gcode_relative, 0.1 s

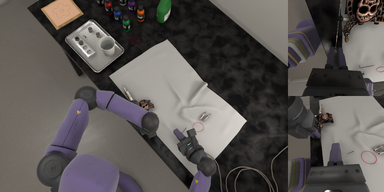R 454 19 59, 15 87 -47, 99 -17 0, 0. L 384 111 16, 3 8 -100, 96 -30 1, 11. Camera 222 -39 1034, 23 25 -94, 75 -67 1

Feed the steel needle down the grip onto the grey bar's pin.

T1 G91 G1 X0.0 Y0.0 Z0.0 A0.0 B0.0 C0.0 S0.3
T2 G91 G1 X0.0 Y2.9 Z0.1
